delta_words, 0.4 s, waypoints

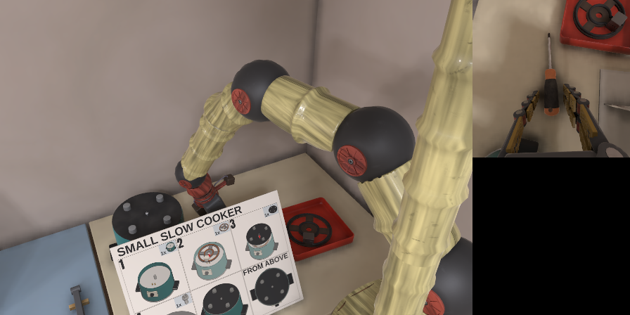R -63 948 929, 28 94 20, 56 0 -83, 55. Base. Camera 976, -2 59 80, 100 4 0

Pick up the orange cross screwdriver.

R away 1 close 25 B500500500
